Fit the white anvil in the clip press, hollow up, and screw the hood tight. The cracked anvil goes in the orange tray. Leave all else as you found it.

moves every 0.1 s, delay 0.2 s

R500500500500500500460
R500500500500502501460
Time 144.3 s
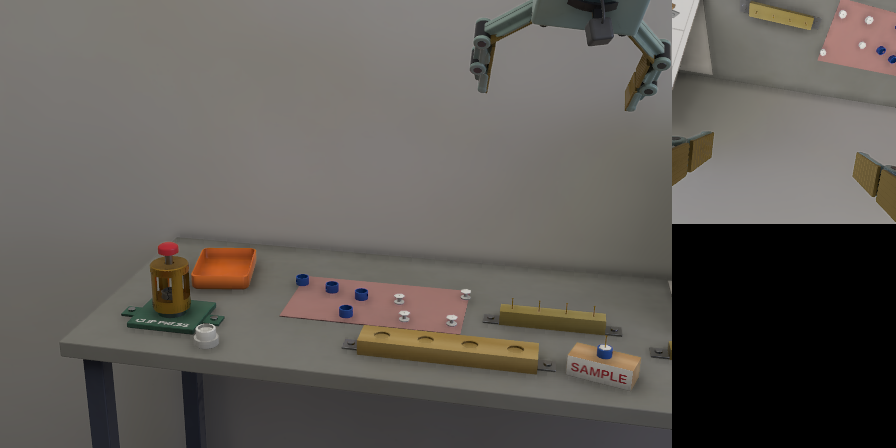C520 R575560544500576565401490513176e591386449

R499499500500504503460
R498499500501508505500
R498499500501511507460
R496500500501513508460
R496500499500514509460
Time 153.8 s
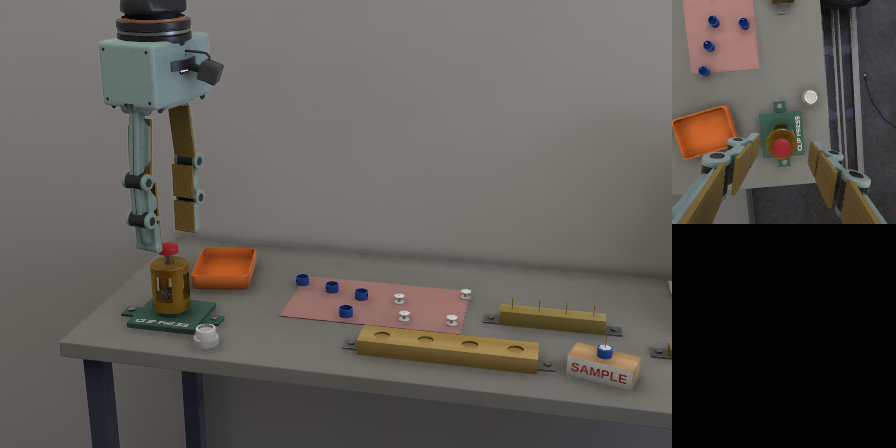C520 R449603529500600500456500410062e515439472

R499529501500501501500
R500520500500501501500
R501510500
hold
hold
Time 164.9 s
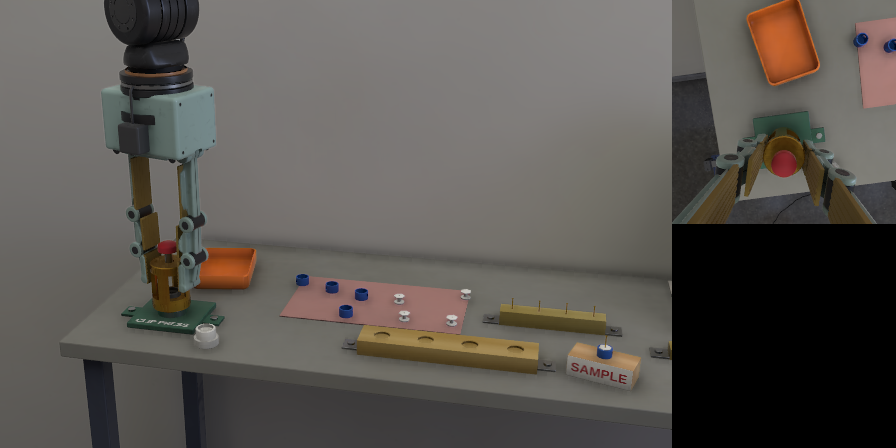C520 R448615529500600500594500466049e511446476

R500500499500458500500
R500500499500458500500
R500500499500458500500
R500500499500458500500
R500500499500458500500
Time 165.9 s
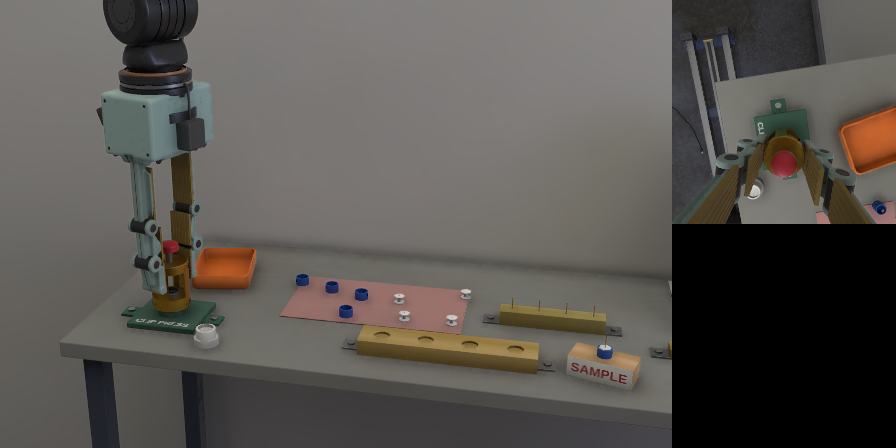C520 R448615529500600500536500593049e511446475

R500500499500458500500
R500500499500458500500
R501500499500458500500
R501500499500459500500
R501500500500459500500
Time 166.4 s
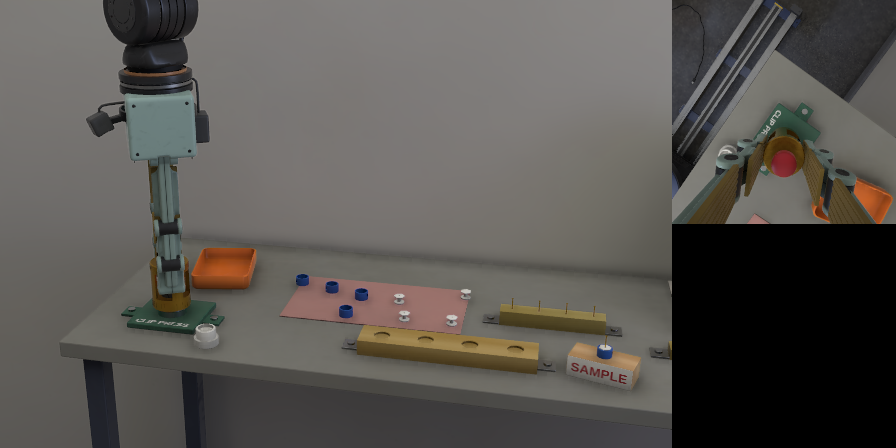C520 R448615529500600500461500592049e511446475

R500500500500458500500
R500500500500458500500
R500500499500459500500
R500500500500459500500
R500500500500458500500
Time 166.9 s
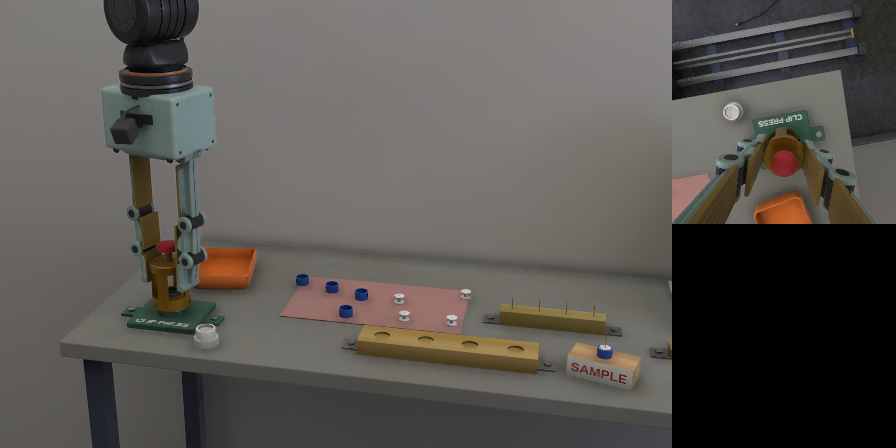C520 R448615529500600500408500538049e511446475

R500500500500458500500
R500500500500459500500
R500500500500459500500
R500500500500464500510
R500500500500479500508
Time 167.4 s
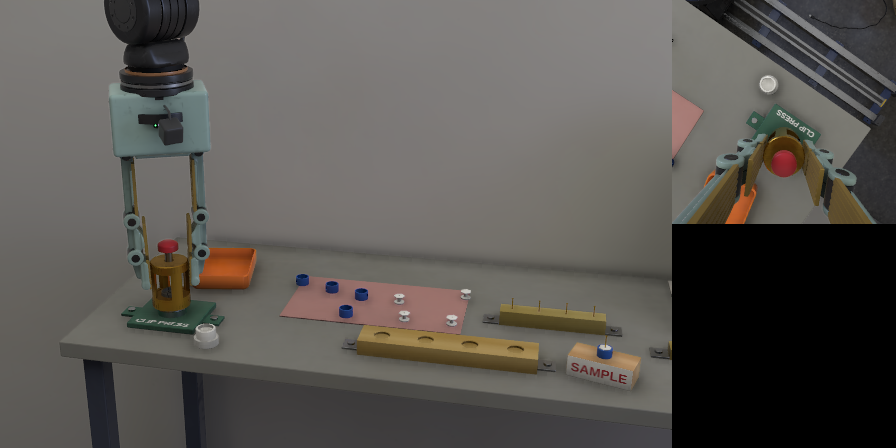C520 R448615529500600500407500463049e511446475

R500500500500498500500
R500500500500520500500
R500500500500535500500
R500500500500541500500
R500500500500542500500
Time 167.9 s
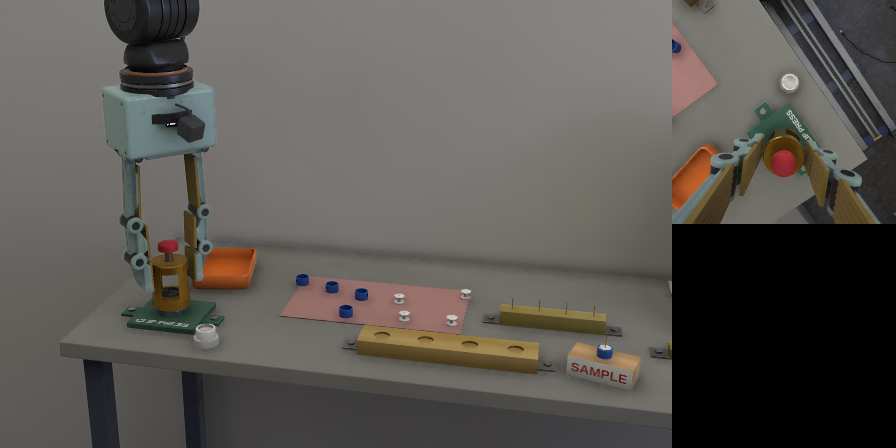C520 R448615529500600500410500457057e511446475

R500500500500542500500
R500500500500541500500
R500500500500541500500
R500500500500541500500
R500500500500542500500
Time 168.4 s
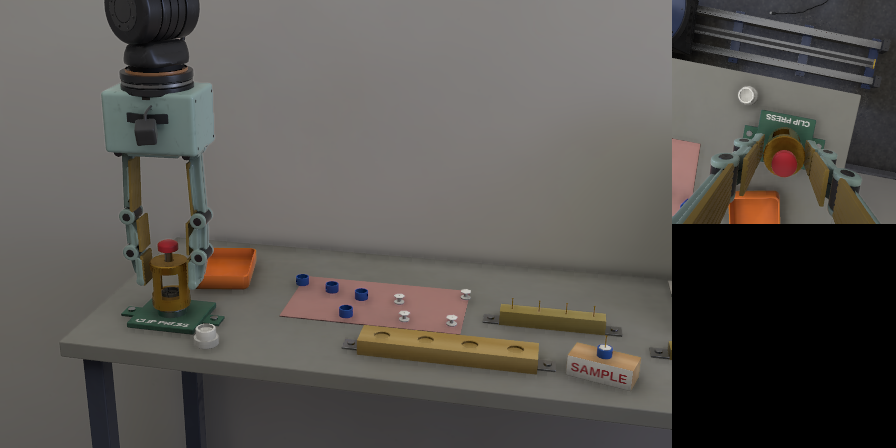C520 R448615529500600500405500532057e511446475

R500500500500541500500
R500500500500541500500
R500500500500541500500
R500500500500541500500
R500500499500541500500
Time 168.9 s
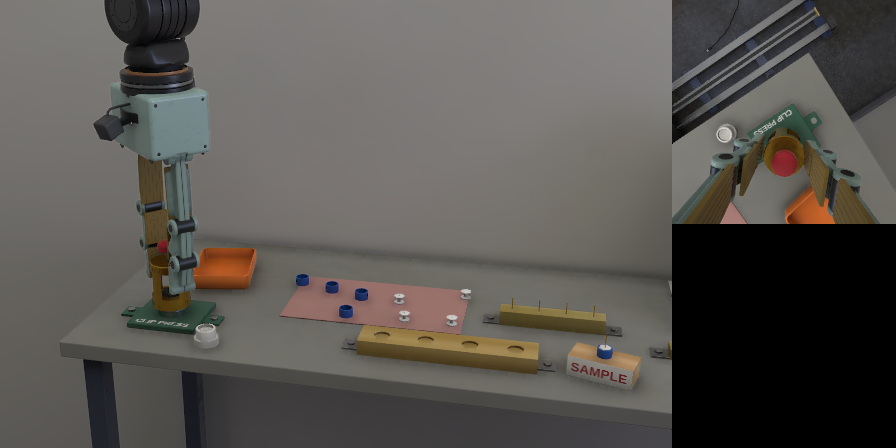C520 R448615529500600500455500589057e511446475

R500500499500541500500
R500500500500541500500
R500500501499541500500
R500500500499542500500
R500500500500542500500
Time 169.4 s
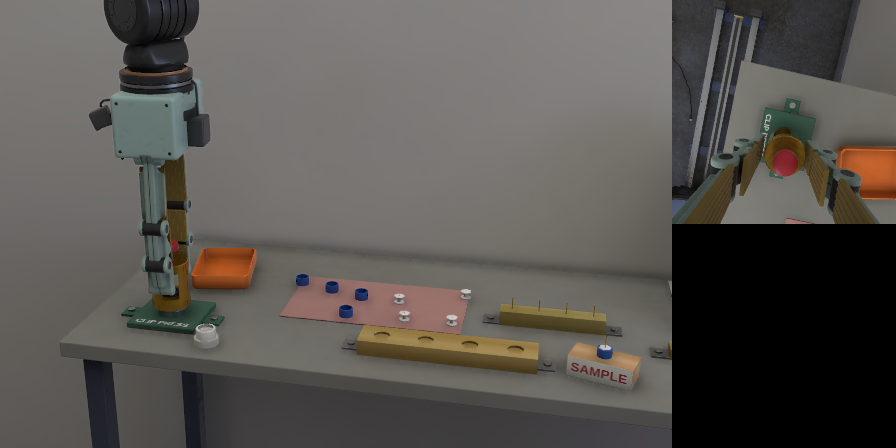C520 R448615529500600500530500596057e511446475

R500500500500541500500
R500500500500541500500
R500500500500541500500
R500500499500541500500
R500500500500541500500
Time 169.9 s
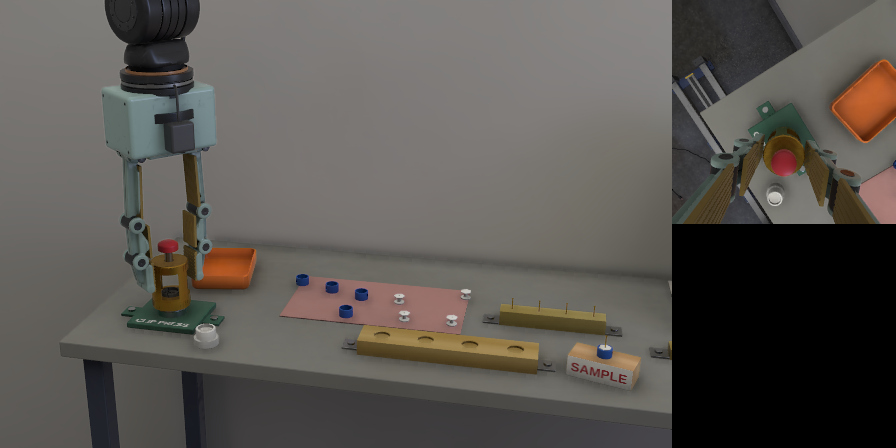C520 R448615529500600500588500548057e511446475

R500500500500541500500
R500500500500541500500
R500500500500542500500
R500500500500542500500
R500500500500541500500
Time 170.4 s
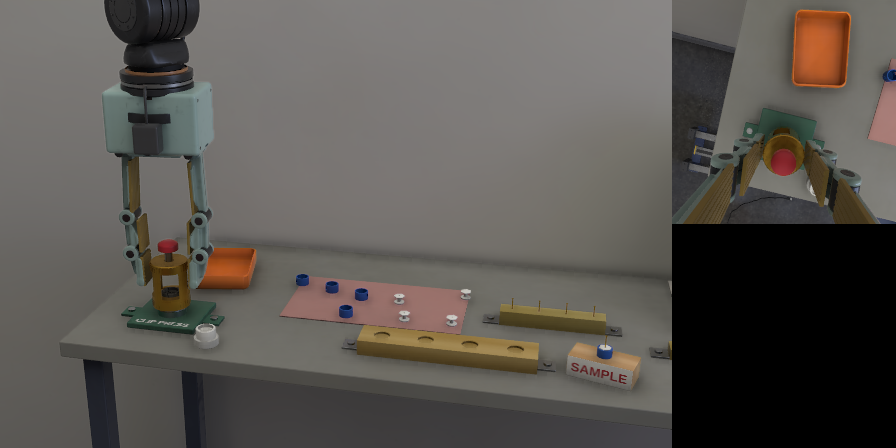C520 R448615529500600500596500473057e511446475

R500500500500541500500
R500500500500541500500
R500500500500541500500
R500500500500541500500
R500500500500542500500
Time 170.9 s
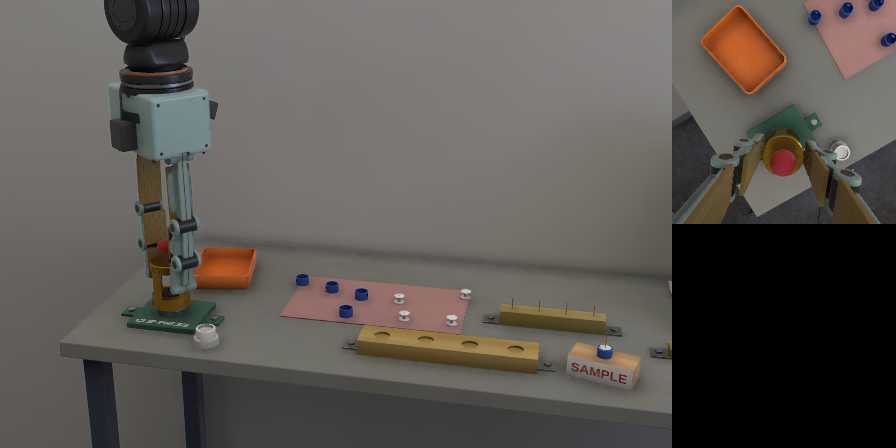C520 R448615529500600500550500413057e511446475

R500500500500541500500
R500500500500541500500
R500500500500541500500
R500500500500534500487
R500500500500517500500
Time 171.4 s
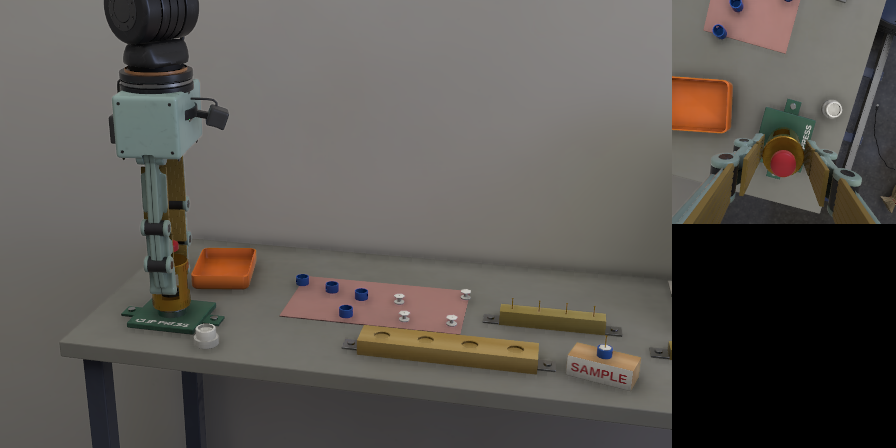C520 R448615529500600500475500403057e511446475

hold
hold
hold
hold
R499500500500500500494
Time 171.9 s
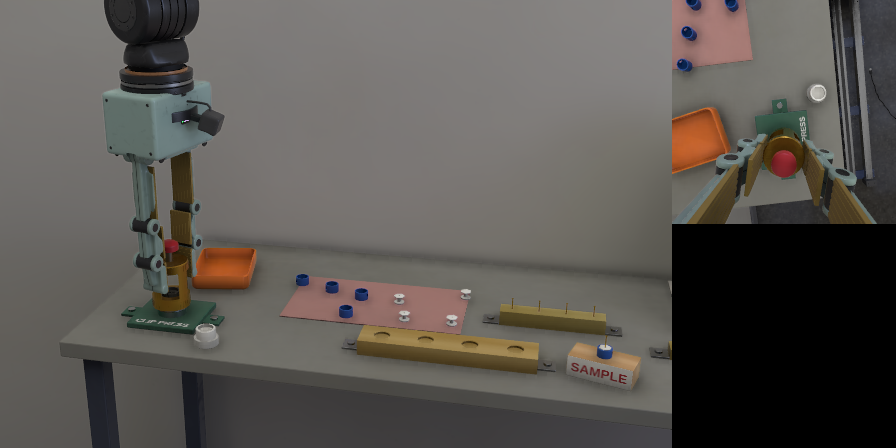C520 R448615529500600500454500411049e511446475

hold
hold
R500500500500483500500
R500500500500466500500
R499500500500458500500
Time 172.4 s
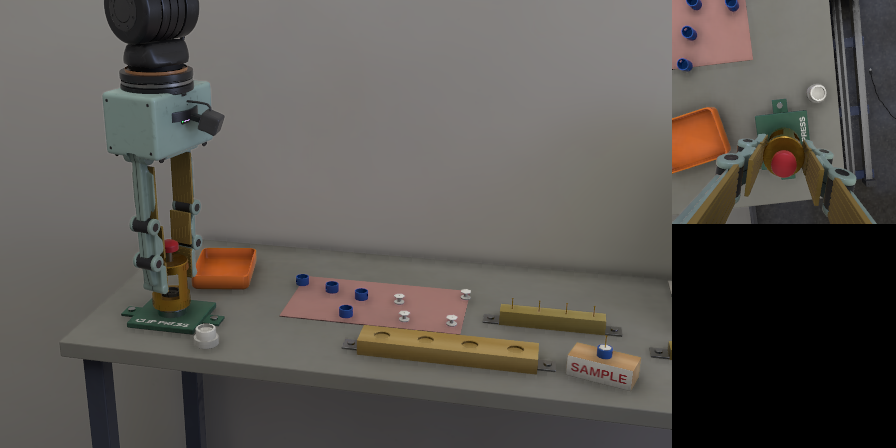C520 R448615529500600500462500408049e511446475

R499500499500458500500
R499500499500459500500
R499500499500459500500
R500500499500459500500
R500500499500459500500
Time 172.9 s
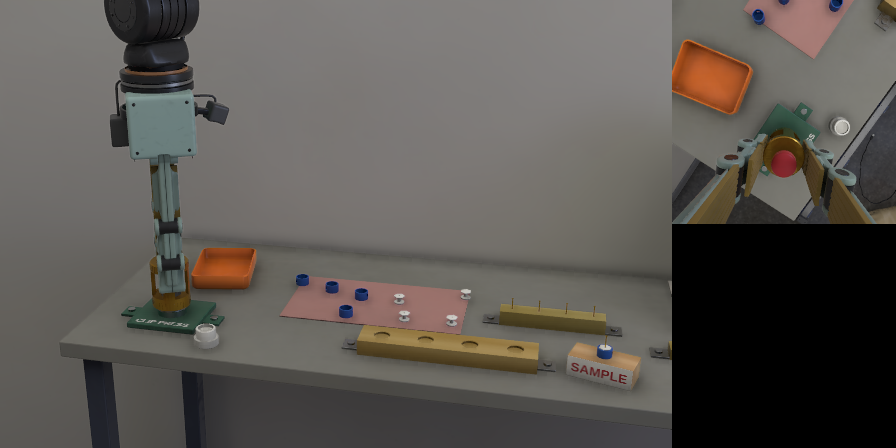C520 R448615529500600500537500407049e511446475

R500500499500459500500
R499500499500459500500
R500500499500459500500
R500500499500458500500
R500500499500458500500
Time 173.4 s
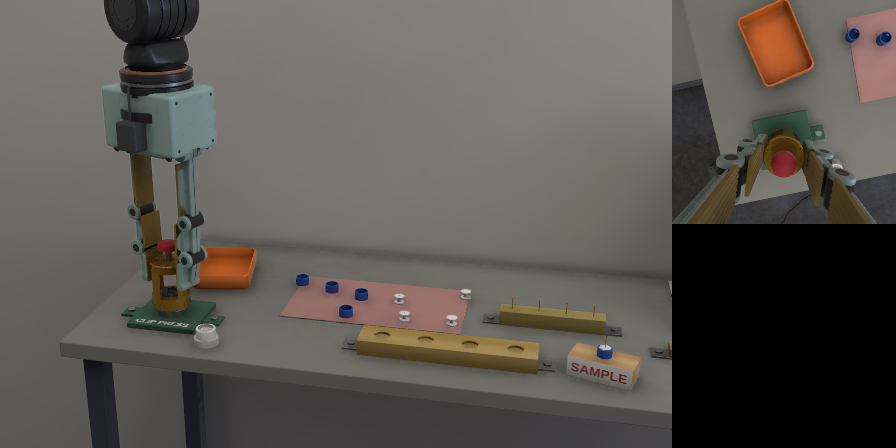C520 R448615529500600500591500459049e511446475

R500500498500459500500
R500500498500459500500
R500500498500459500500
R500500499500459500500
R500500499500459500500
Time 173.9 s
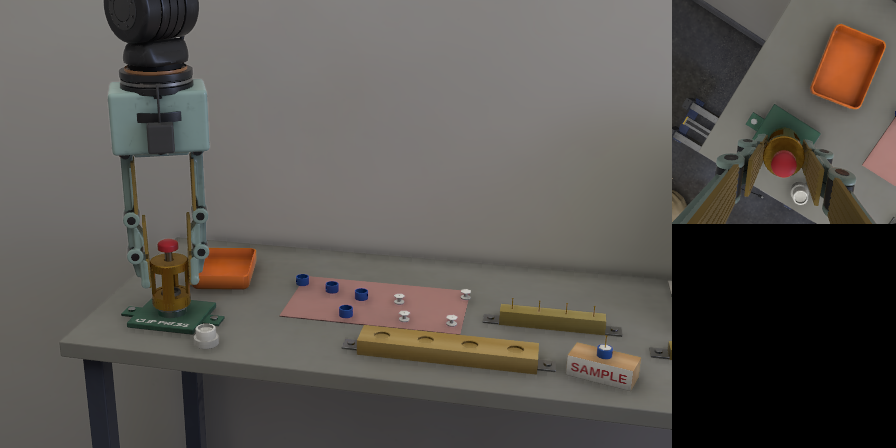C520 R448615529500600500594500535049e511446475

R501500499500458500500
R501500499500459500500
R501500499500459500500
R501500499500459500500
R501500499500458500500
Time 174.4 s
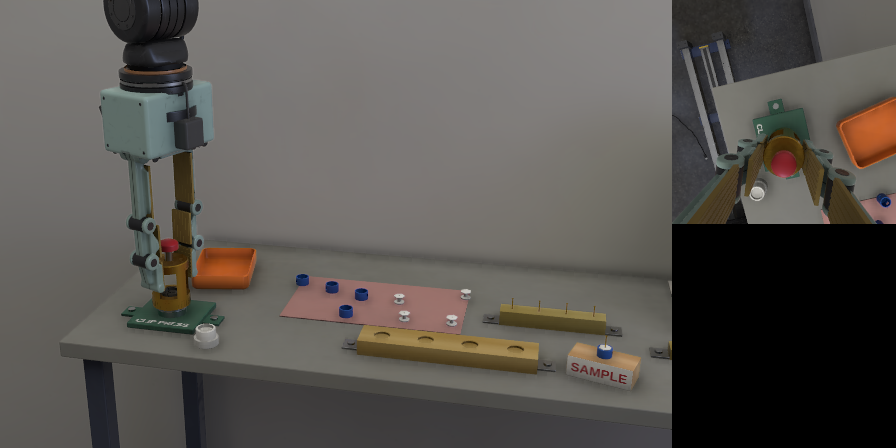C520 R448614529500600500543500590049e511446475

R501500499500458500500
R501500499500459500500
R501500499500459500500
R501500499500459500500
R501500500500459500500
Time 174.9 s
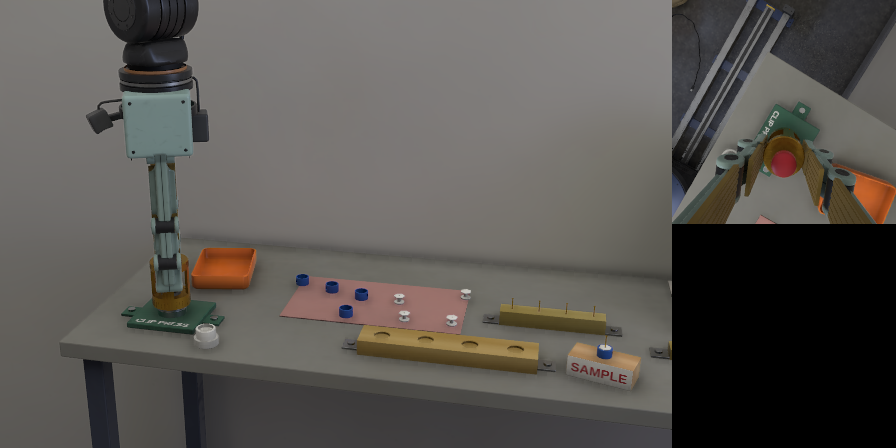C520 R448614529500600500468500595049e511446475

R501500500500459500500
R501500500500458500500
R501500500500458500500
R501500500500459500500
R500500500500459500500
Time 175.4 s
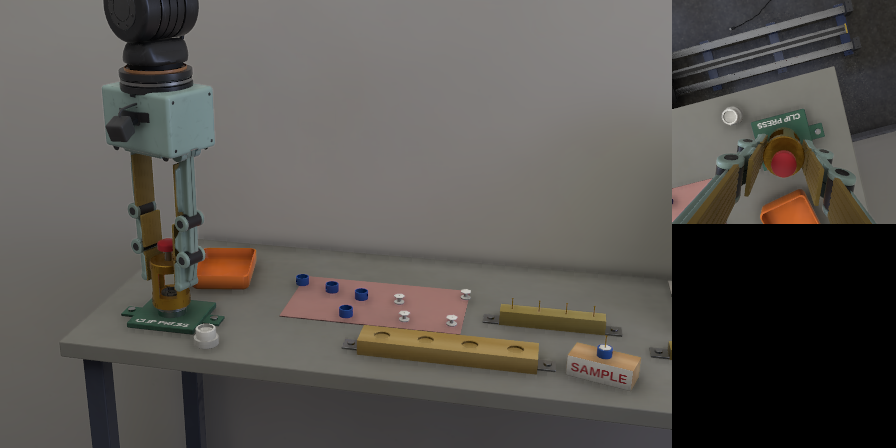C520 R448614529500600500411500545049e511446475

R500500500500459500500
R500500500500459500500
R500500500500459500500
R500500500500459500500
R500500500500464500510
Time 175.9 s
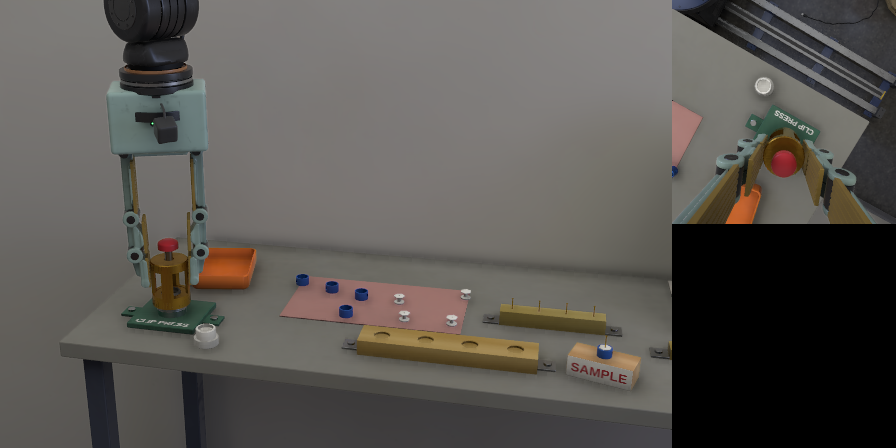C520 R448614529500600500405500470049e511446475

R500500500500479500509
R500500500500498500500
R500500500500520500500
R500500500500535500500
R500500500500541500500
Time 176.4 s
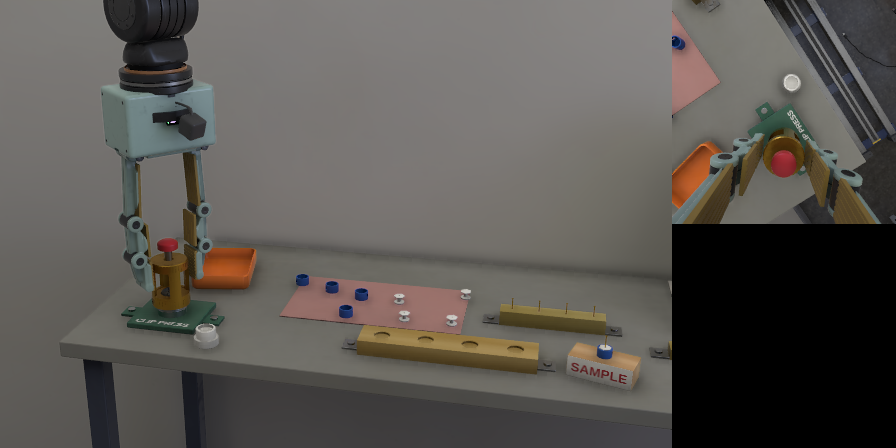C520 R448614529500600500413500450058e511446475

R500500500500542500500
R500500500500542500500
R500500500500541500500
R500500500500541500500
R500500500500542500500
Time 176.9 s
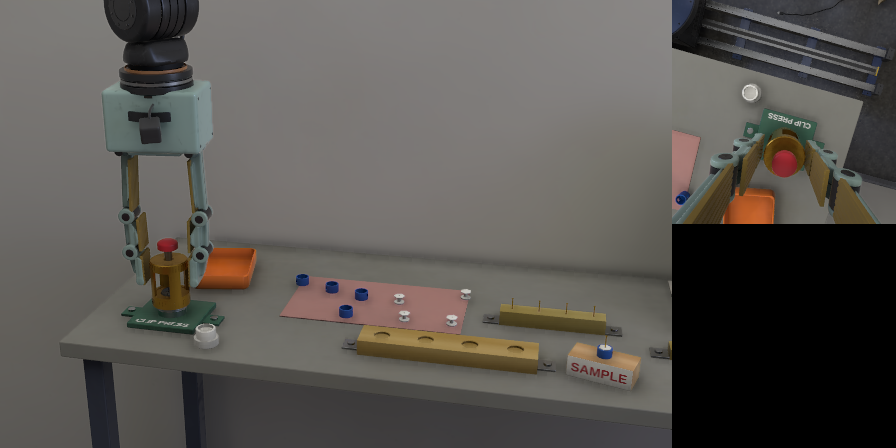C520 R448614529500600500403500524058e511446475

R500500500500542500500
R500500500500541500500
R500500500500541500500
R500500500500541500500
R500500500500541500500
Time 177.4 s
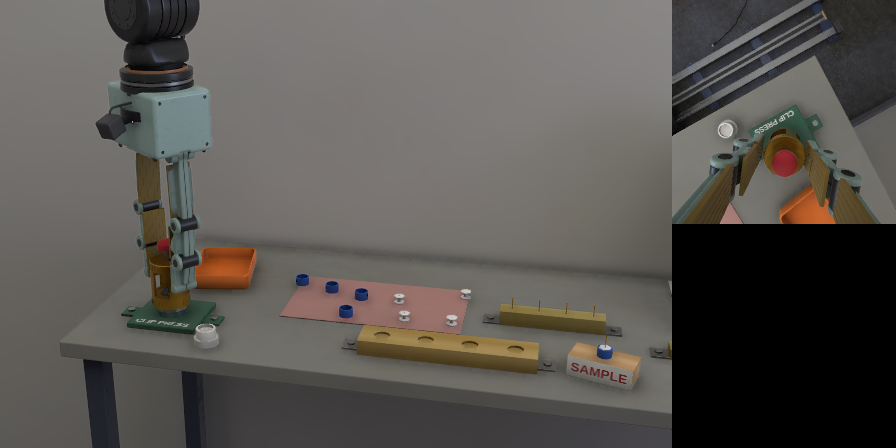C520 R448614529500600500448500585058e512446475

R500500500500541500500
R500500500500541500500
R500500500500541500500
R500500500500542500500
R500500500500542500500
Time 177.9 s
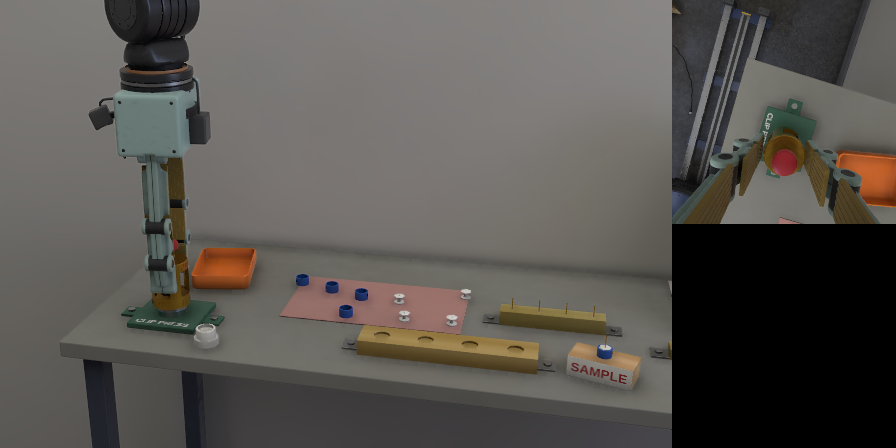C520 R448614529500600500522500598058e512446475

R500500500500541500500
R500500500500541500500
R500500500499541500500
R500500500499541500500
R500500500500542500500
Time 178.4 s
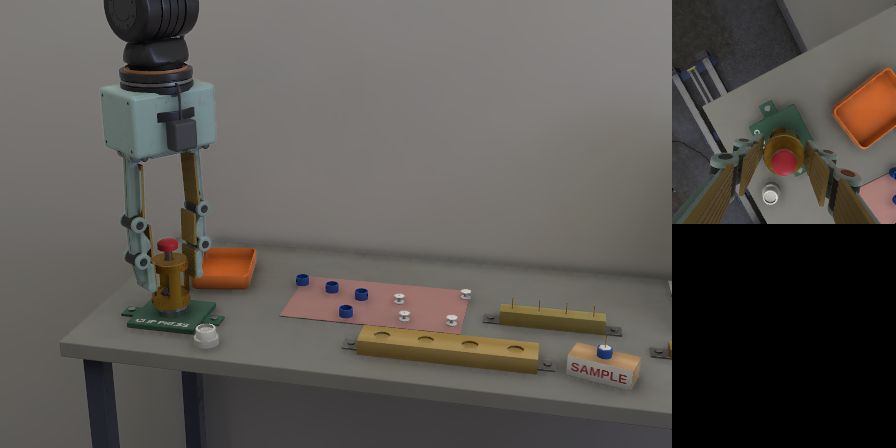C520 R448614529500600500584500554058e511446475

R500500499500541500500
R500500500500541500500
R500500500500541500500
R500500500500541500500
R500500500500541500500
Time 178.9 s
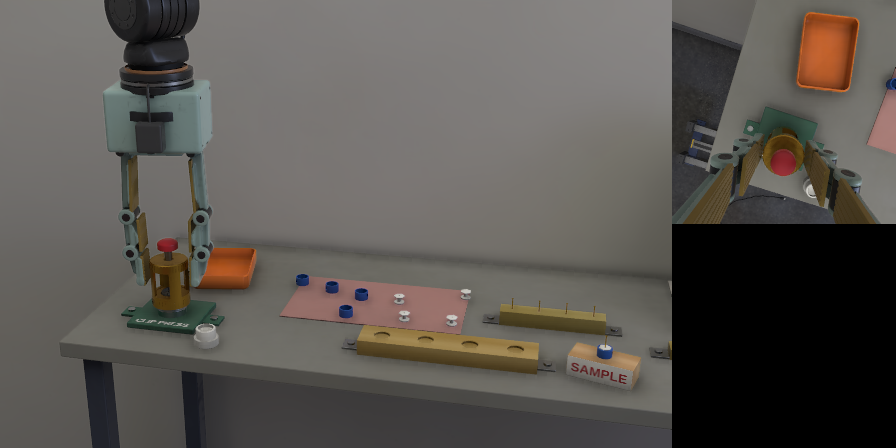C520 R448614529500600500598500480058e512446475

R500500500500541500500
R500500500500541500500
R500500500500542500500
R500500500500542500500
R500500500500541500500
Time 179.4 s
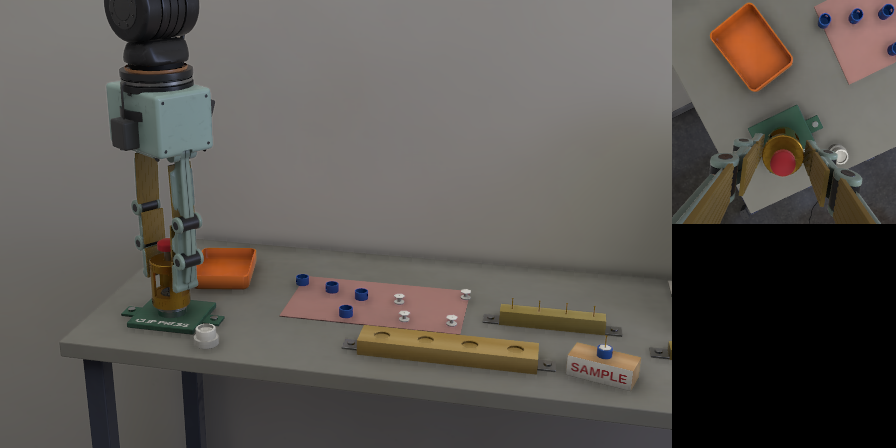C520 R448614529500600500556500417058e511446475

R500500500500541500500
R500500500500541500500
R500500500500541500500
R500500500500541500500
R500500500500534500486
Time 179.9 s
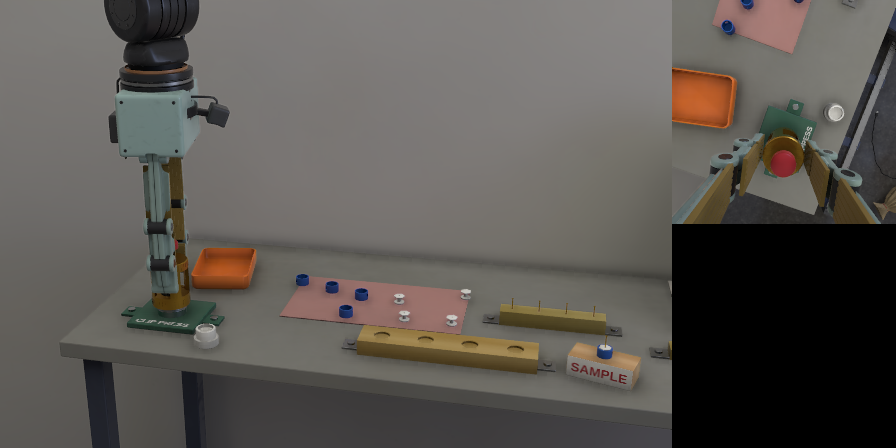C520 R448614529500600500483500402058e511446475

R500500500500517500500
R500500500500504500500
hold
hold
hold
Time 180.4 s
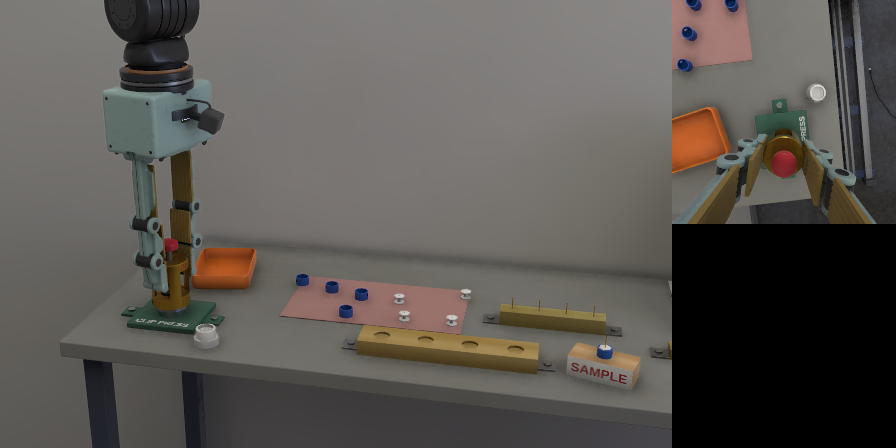C520 R448614529500600500453500412048e512446475

R500500500500500500495
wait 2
R500498500500493500500
R500497500500485500500
R500496500500474500500
R499497500500465500500
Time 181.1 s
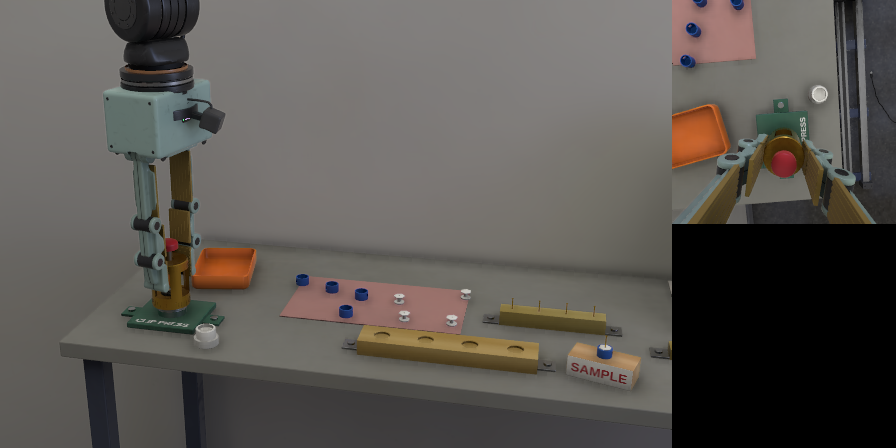C520 R448614529500600500463500407048e512445475

R500498500500460500500
R500499500500460500500
R500499500500460500500
R500499500500460500500
R500499500500460500500
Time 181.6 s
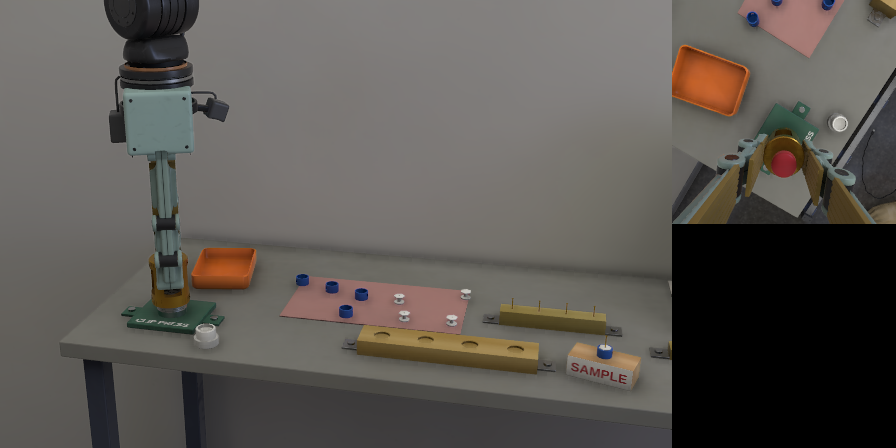C520 R448614529500600500533500405048e512445475

R500498500500460500500
R500499500500459500500
R500499500500459500500
R500499500500460500500
R500498500500460500500
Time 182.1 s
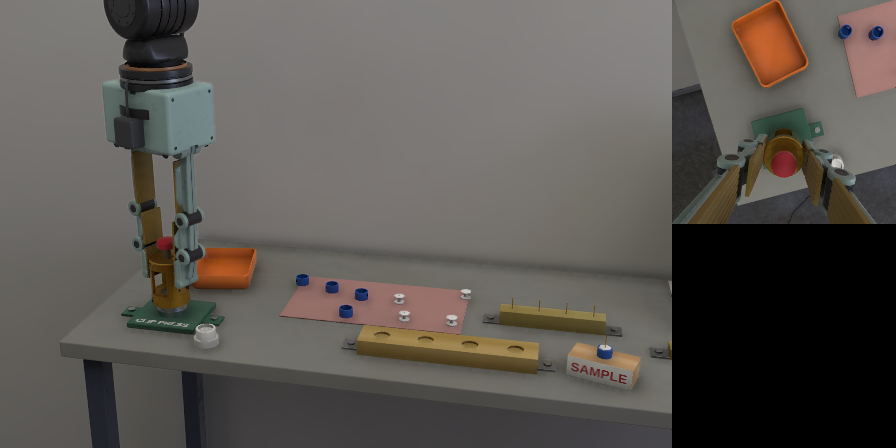C520 R448614529500600500589500454048e512445475

R500498500500460500500
R500499500500460500500
R500499500500459500500
R500499500500460500500
R500499500500460500500
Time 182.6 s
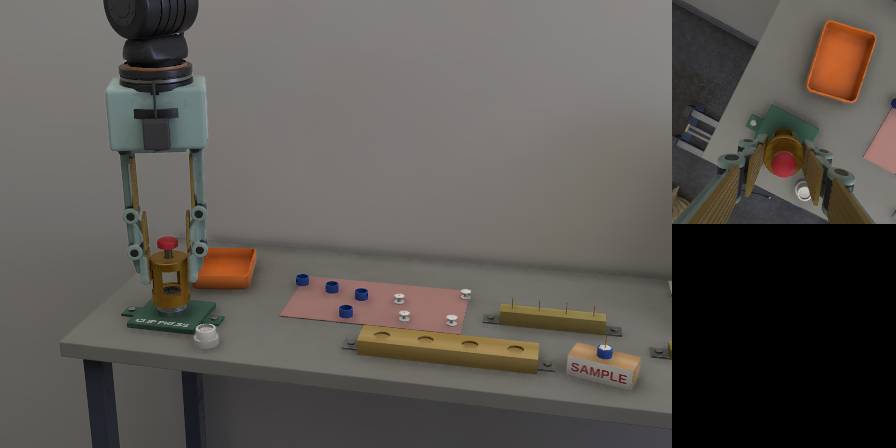C520 R448613529500600500596500527048e512445475

R500499500500460500500
R500499500500460500500
R500498500500460500500
R500498500500459500500
R500499499500460500500
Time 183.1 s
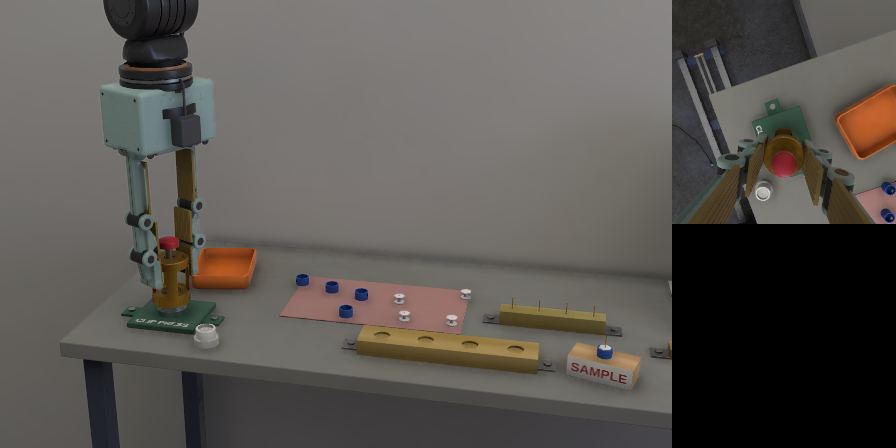C520 R448613529500600500552500585048e512445475

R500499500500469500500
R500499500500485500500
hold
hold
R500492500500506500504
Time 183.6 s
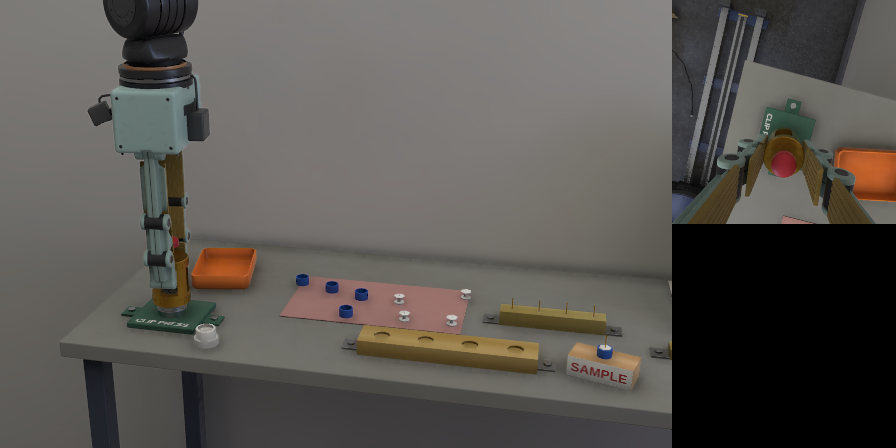C520 R448613529500600500511500599048e512445475

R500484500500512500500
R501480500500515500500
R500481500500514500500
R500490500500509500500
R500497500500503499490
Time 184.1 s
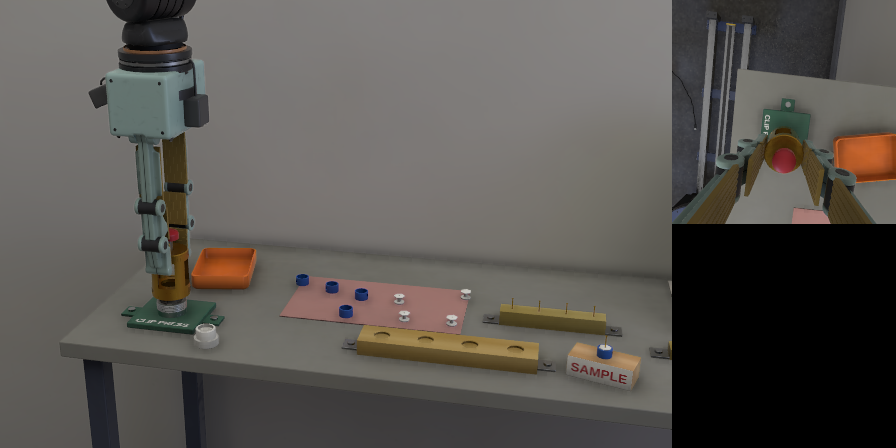C520 R448606529499600500530500595049e514441473

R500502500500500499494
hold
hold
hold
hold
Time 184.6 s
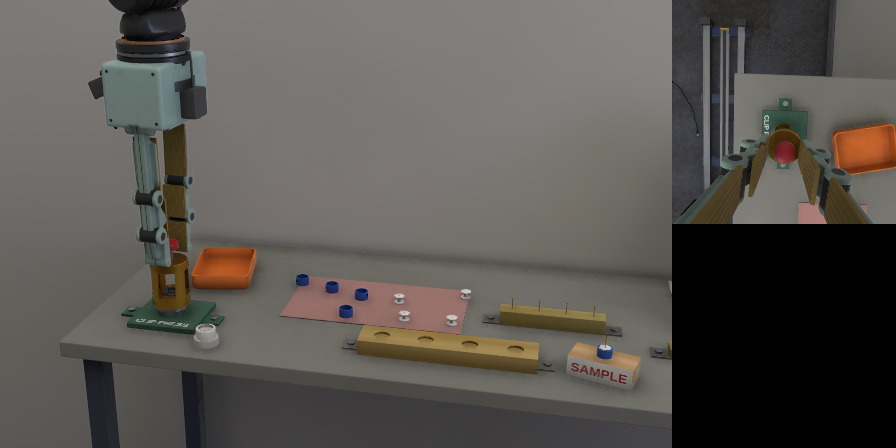C520 R448606529500600500532500595043e514441473

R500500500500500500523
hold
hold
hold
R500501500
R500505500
